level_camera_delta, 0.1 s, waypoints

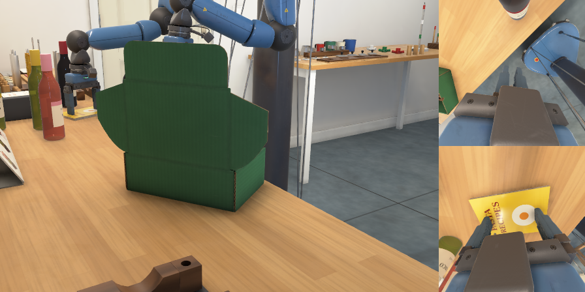R -461 350 1512, 0 100 0, 63 0 78, 94. L -128 219 1320, -11 99 -8, 41 12 90, 15. Base. Camera 371, 0 30 95, 100 0 0

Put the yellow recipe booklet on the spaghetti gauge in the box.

R513503516500475500500 L471507569505491500486 B500501500
